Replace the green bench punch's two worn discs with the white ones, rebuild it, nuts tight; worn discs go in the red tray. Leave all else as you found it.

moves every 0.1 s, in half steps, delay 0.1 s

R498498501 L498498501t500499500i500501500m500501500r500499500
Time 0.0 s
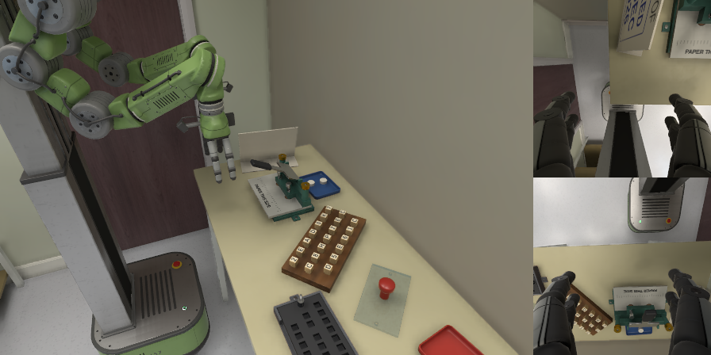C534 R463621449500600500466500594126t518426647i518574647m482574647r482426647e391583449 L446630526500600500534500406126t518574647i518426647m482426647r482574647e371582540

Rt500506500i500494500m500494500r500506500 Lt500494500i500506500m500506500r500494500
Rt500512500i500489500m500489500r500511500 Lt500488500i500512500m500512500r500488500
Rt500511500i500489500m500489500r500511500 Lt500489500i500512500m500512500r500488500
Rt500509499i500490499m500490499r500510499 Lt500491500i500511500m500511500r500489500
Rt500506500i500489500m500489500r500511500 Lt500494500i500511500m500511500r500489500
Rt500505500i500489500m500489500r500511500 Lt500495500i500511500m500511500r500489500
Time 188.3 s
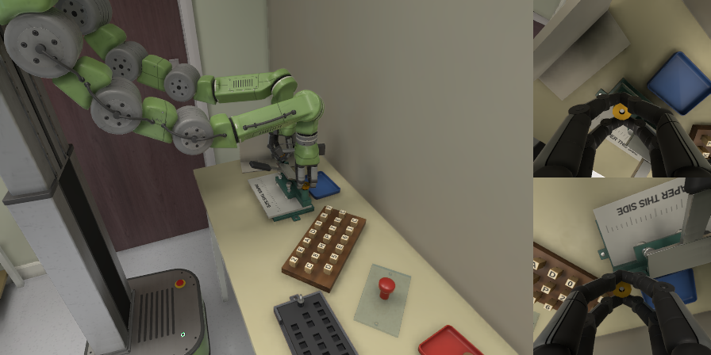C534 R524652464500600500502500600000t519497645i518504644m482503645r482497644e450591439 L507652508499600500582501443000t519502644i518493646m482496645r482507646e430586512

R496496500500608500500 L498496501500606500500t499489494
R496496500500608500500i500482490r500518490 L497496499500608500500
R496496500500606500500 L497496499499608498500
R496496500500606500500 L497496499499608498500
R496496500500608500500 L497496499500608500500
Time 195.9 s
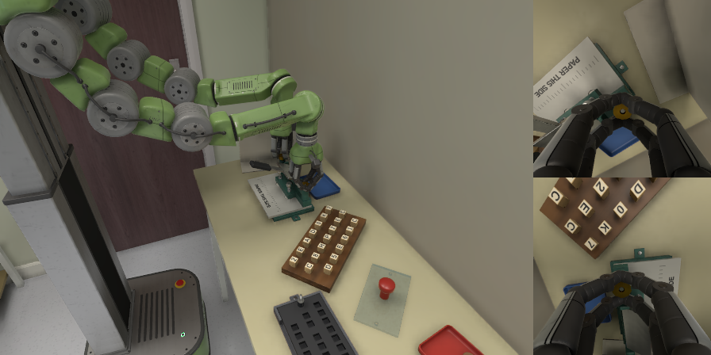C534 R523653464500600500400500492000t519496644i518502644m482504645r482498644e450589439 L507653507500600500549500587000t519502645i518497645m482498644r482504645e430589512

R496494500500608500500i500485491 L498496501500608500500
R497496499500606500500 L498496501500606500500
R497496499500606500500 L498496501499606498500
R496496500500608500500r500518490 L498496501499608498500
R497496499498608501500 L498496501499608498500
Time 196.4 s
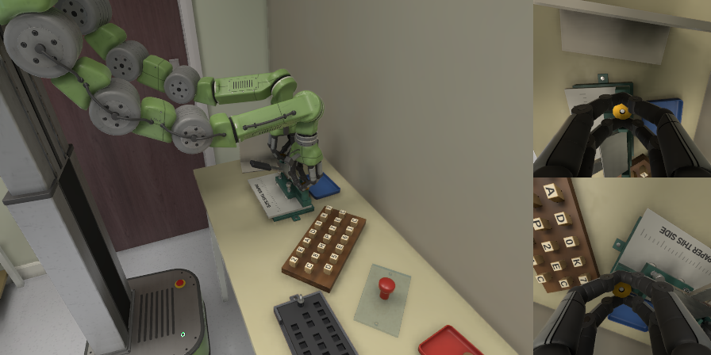C534 R523653464500600501438499579000t519496644i518502643m482503645r482498644e449591439 L507653508500600500600501508000t519502645i518496646m482498644r482504645e430587512

R497496499498606501500 L498496501502606499500
R496496500500608500500t500511495r500518490 L498496501502606499500m500518490
R496496500500608500500 L498496501500608500500
R496496500500608500500i500485491 L498496501499608498500
R496496500500608500500t499512494i500484491m500479488 L498496501499608498500
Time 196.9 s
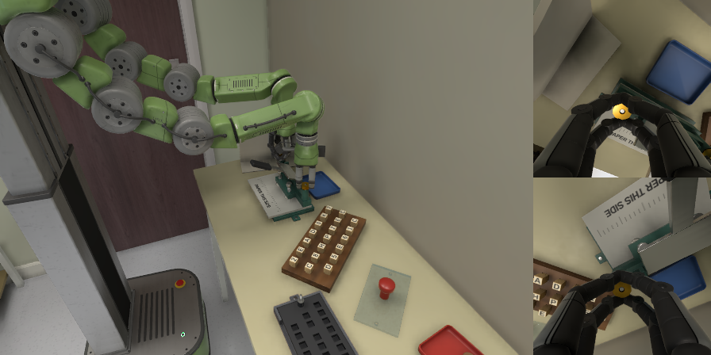C534 R524653464500600500531500595000t519495645i518502644m482504646r482498644e450592439 L507653508500600500562500421000t519502644i518496646m482498644r482504645e430586512

R496496500500606500500r500519490 L498496501500606500500
R496496500500606500500 L499496498500608500500
R496496500500608500500 L499496498500608500500
R496496500500608500500m500478488 L497496499500606500500
R496496500500606500500i500483491 L497496499498606501500
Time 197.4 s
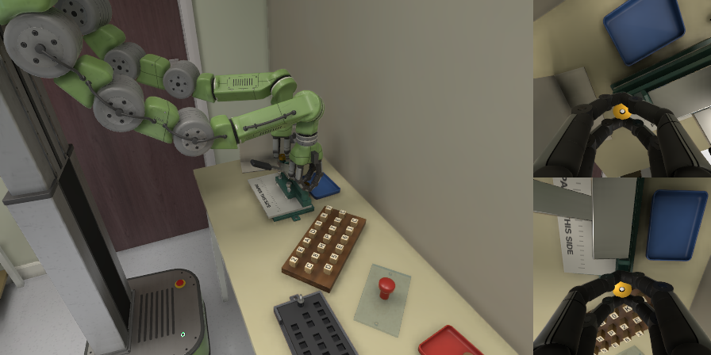C534 R524653464500600500593500536000t519496645i518502644m482504646r482498645e450592439 L507653508500600501478501402000t519502644i518496646m482498644r482504645e430584512

R496496500500600500500 L497496499498600501500
R496496500500564500500 L497496499499564498500
R496496500500524500500 L497496499499524498500
Rt499513493
L497496499500500500500
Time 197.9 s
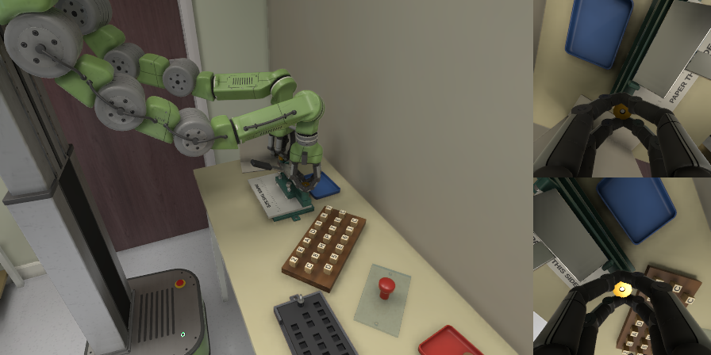C534 R523653464500600500598500479000t519496645i518502644m482505647r482499645e450593439 L507653508500600500428500430000t519502645i518496646m482498644r482504645e430582512

Rt499512494 Lm500517490
Rt500506496i500491494m500485491r500510493 Lt499495497i500513492m500510494r500488493
Rt500495500i500505500m500501498r500495500 L497496499500498500500t499506501i500498498m500495500r500502499
R496496500502496499500t499487501i500515502m500512500r500485502 L497496499500496500500t499515502i500487501m500485502r500512501
R496496500502494499500t499486502i500517503m500514501r500483502 L497496499500494500500t499516502i500484502m500483503r500515502
R496496500499492498500t499489502i500517503m500514502r500483503 L497496497500492500500t499514502i500484502m500483503r500515502
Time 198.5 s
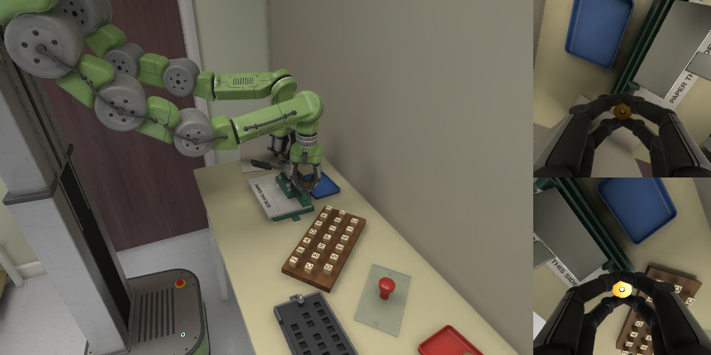C534 R523653464500600500598500481005t519488645i518508645m482510645r482492645e450593439 L508652508500600500429500429005t519512646i518490645m482491645r482509645e430582512

R497498499500484500500t500496501i500509502m500507501r500492501 L496500500500482500500t500504500i500494500m500493501r500509501
R498498501500448500500t500500501i500502500m500502500r500498500 L496500501500448500500i500499500m500498500r500502500
R500498500500412500500t500501500i500499500m500499500r500501500 L496500501500412500500t500498500m500501500r500499500
R498500501500394500500i500498500 L498498501500394500500r500498500
R497498499500390500500 L497498499500390500500i500501500m500501500r500498500
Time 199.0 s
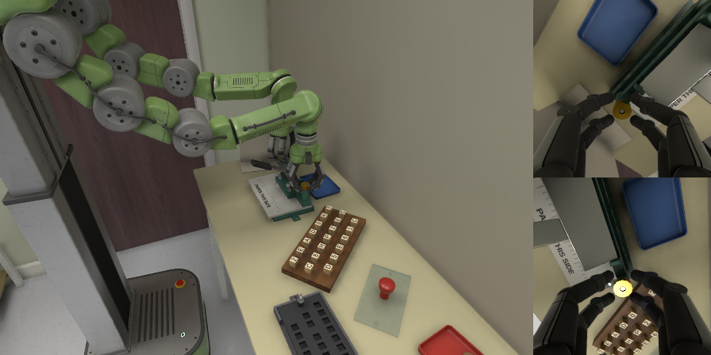C534 R523652464500600500596500527021t518482647i518519647m482519647r482481647e450592439 L507652508500600500469500405021t518518646i518481647m482481647r482519647e430583512

R496498500500390500500i500499500 L496498500500390500500
R496498500500390500500 L496498500500390500500
R497498499500390500500 L496498501502390499500
R496498501500392500500 L498498501502390499500
R496498501500392500500 L498498501500390500500
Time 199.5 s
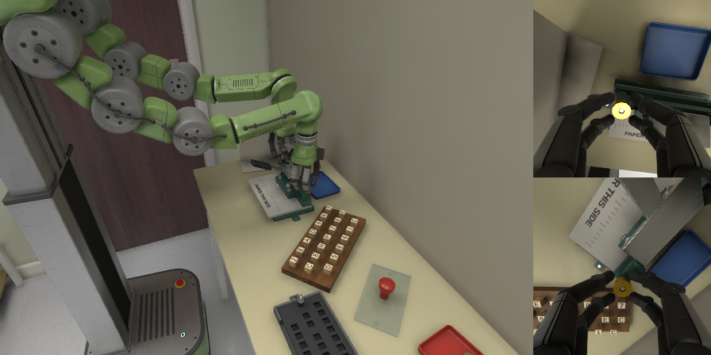C534 R523652464500600500528500596019t518482647i518517647m482518647r482482647e450591439 L507652507500600500564500423020t518518647i518482647m482481647r482518646e430586512

R496498501499390498500 L496498501499390498500
R498498501499390498500 L496498501500390500500
R498498501500390500500 L497498499500392500500
R497496499500390500500 L497496499500392500500
R497498499500390500500 L497498499500390500500
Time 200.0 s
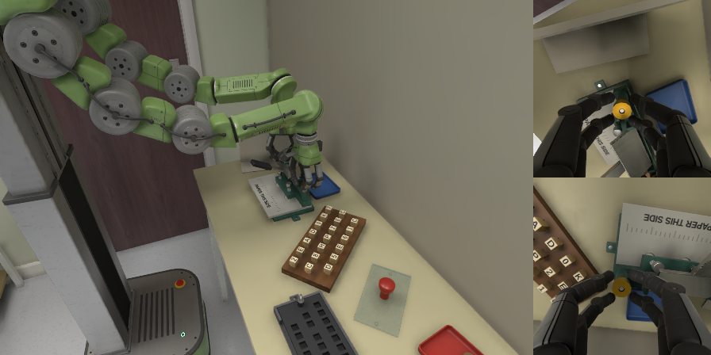C534 R523652464500600500434500575020t518482647i518518647m482517647r482482647e450590439 L507652508500600500599500513020t518518647i518482647m482481647r482517646e430588512

R496498500500390500500 L498498501500390500500
R496498501500390500500 L496498501500390500500
R498498501500390500500 L496498501500390500500
R498498501499398498500 L498498501500398500500
R497498499499436498500 L498498501500436500500
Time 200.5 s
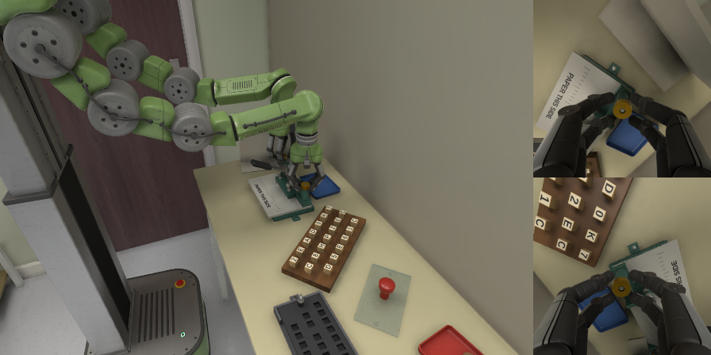C534 R523652464500600500401500484020t518482647i518518647m482517647r482482647e450589439 L507652508500600500542500591020t518518647i518482647m482482647r482518646e430589512

R496498500500476500500 L496500500500476500500
hold
L498498501
Rt500503500i500497500m500497500r500503500 L498498501t500497500i500503500m500503500r500498500
Rt500505500i500495500m500495500r500505500 Lt500495500i500505500m500505500r500495500
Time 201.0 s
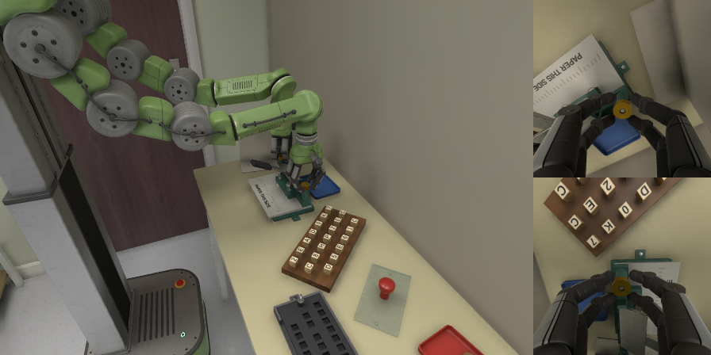C534 R523652464500600500406500465020t518482647i518518647m482518647r482482647e450589439 L507652508500600500523500597020t518518647i518482647m482482647r482518646e430589512

Rt500505500i500495500m500495500r500505500 Lt500495500i500505500
R497498499500502500500t500505500i500495500m500495500r500505500 L496498501500502500500t500495500i500505500m500505500r500495500
Rt500505500i500495500m500495500r500506500 Lt500495500i500505500m500505500r500495500
R497498499500504500500t500505500i500495500m500495500r500506500 L498498501500504500500t500495500i500505500m500505500r500495500
R498498501500506500500t500505500i500495500m500495500r500506500 L497498499500506500500t500495500i500505500m500505500r500495500
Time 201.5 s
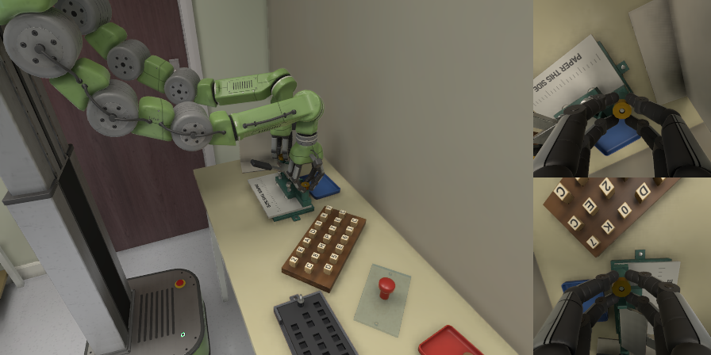C534 R523652464500600500406500467005t518490647i518511647m482510647r482489647e450588439 L507652508500600500525500597005t518510647i518489647m482489647r482511647e430589512

R496498501500508500500t500500499i500494500m500494500r500501500 L497498499500508500500t500500499i500503500m500505500r500495500
R496498500500516500500t500507497i500491496m500490496r500509496 L497498499500516500500t500497499i500503499m500502499r500498499
R496500500500550500500t500517491i500477487m500477487r500523487 L497498499500550500500t500487494i500517492m500516492r500484492
R498500501500586500500t500522488i500472482m500472482r500530482 L496500501500586500500t500477488i500530482m500528483r500471482
R498498501499606498500t500520488i500473482m500473482r500529481 L498498501499606498500t500478488i500530481m500528482r500471482
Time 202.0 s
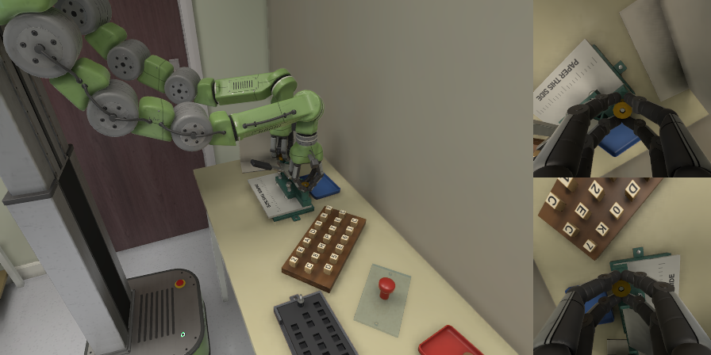C534 R523652464500600500401500485000t518493646i518505646m482505646r482493646e450589439 L507652507499600500542500591000t519508647i518492647m482494646r482507646e430589512

R498494501499610498500t500519489i500473482m500473482r500529481 L498496501499610498500t500478487i500531479m500531479r500468479
R497494499500610500500t500521488i500472481m500471480r500529480 L498494501500610500500t499478485i500532477m500532477r500468477
R497494499500610500500t499522487i500471480m500470479r500531479 L498496501500610500500t499476484i500533475m500533475r500466475
R497494499500610500500t499521488i500474483m500472482r500527482 L498496501499610498500i500533476
R497494499500610500500t499523486i500473482m500469479r500528481 L498494501499610498500
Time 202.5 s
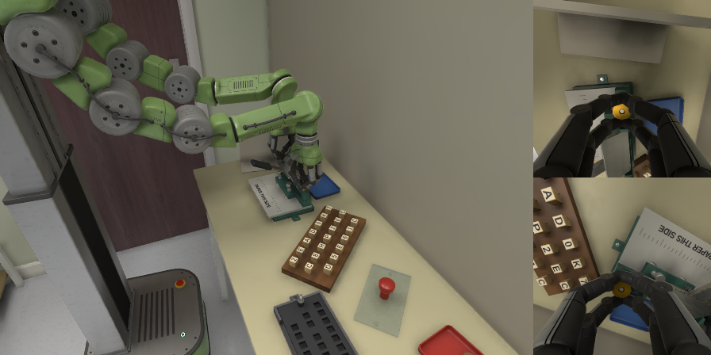C534 R523653464500600500441500581000t519494646i518501643m482505645r482499644e450591439 L507653508499600500600501504000t519503645i518496644m482497644r482503644e430587512

R497494499500610500500t499526483i500471478m500465474r500531477 L498494501499610498500m500533476
R497496497500610500500t499528482i500469477m500462472r500532476 L498496501499610498500
R495496498500612500500 L498496501500610500500i500535475
R496496500500612500500r500530477 L498496501502610499500
R496496500500612500500 L498496501499610498500
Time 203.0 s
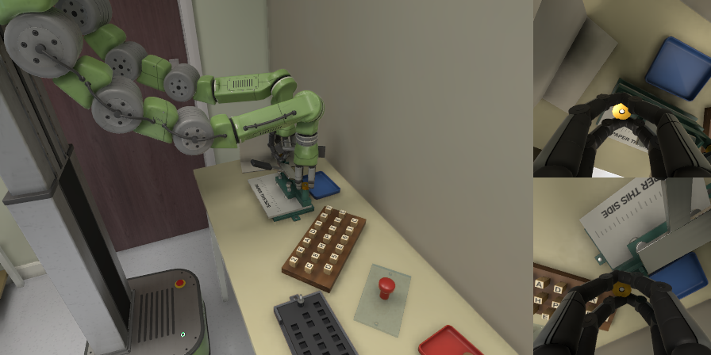C534 R524653464500600500527500596000t519492647i518500643m482508647r482501643e450592439 L507653508499600500565500424000t519502644i518494645m482499644r482506646e430586512

R496496500499612498500i500471478m500458470 L497496503500612500500i500537474
R496496500499612498500 L497498503500612500500t499478485r500461472
R496498500500612500500 L499496503499612498500t499480487
R496498500500612500500 L498496501498610501500t499481487m500529478
R496498501500606500500r500527479 L500498500500604500500i500539472
